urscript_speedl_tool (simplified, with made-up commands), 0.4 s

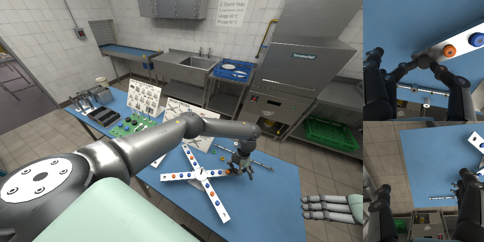R 449 451 49, 0 100 0, -86 0 50, 126, tips 0 -75 145, 23 74 147, 0 74 147, -23 74 147. L 324 699 323, 9 99 -5, -88 11 46, 22, tips 0 21 145, 23 -79 144, 0 -19 146, -23 -84 143. Base. Head 30 43. Camera 786, 0 69 73, 100 0 0

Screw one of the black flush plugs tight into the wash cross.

right: speedl(in_tool([0.000, 0.000, 0.000, 0.00, 0.00, 0.00]), a=5)
right: rq_move(0)
right: set_thumb([0.000, 0.000, 0.000])
right: set_index([0.000, 0.000, 0.000])
right: set_middle([0.000, 0.000, 0.000])
right: set_ring([0.000, 0.000, 0.000])
left: speedl(in_tool([0.001, 0.001, -0.001, 0.00, 0.00, 0.00]), a=5)
left: rq_move(242)
left: set_thumb([0.000, -0.040, -0.016])
left: set_index([0.000, -0.037, -0.023])
left: set_middle([0.000, 0.063, -0.029])
left: set_ring([0.000, -0.030, -0.023])
set_base([0.000, 0.000, 0.000])
set_head([0.00, 0.00])
